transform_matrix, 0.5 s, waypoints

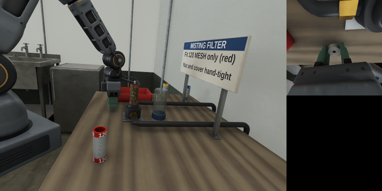R 410 -118 32, 0 0 -100, -69 -72 0, 31. Base. Camera -89 -548 264, 84 47 -28, 51 -86 8
matrix: 0.720 -0.693 -0.002 0.410 -0.693 -0.720 0.003 -0.118 -0.004 -0.001 -1.000 0.032; gripper: 0.031
base: 0.000 0.000 0.000

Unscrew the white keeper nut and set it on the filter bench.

matrix: 0.677 -0.736 -0.002 0.410 -0.736 -0.677 0.003 -0.118 -0.004 -0.001 -1.000 0.014; gripper: 0.021
